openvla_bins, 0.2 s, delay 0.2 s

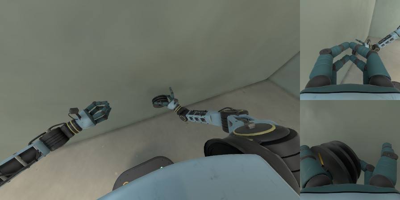R 98 -35 776, -69 -64 33, 72 -63 28, 112, tips 19 -93 115, 19 80 125, -19 8 129, -19 -29 131. L -213 32 493, 69 -54 48, 72 55 -43, 0, tips 19 5 130, 19 -8 130, -19 -7 130, -19 6 130. Base. Head -22 52. Camera 1056, 0 -61 -79

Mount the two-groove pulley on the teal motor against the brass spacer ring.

128 128 129 127 129 127 255 128 128 128 128 128 128 128 128 128 128 128 128 129 128 130 128 128 128 0 128 128 128 128 128 128 128 128 128 128 128 128 128 128 128 128 128
